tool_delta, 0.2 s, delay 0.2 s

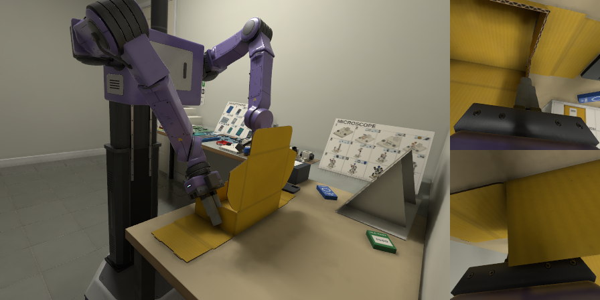R 14 330 552, 48 77 -43, 67 0 74, 6. L 175 274 705, 27 93 -25, 67 0 74, 0. Base. Camera 1106, 2 25 97, 100 -9 0

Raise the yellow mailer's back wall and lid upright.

R502498502500500500494 L502522473506518499500 B500500500
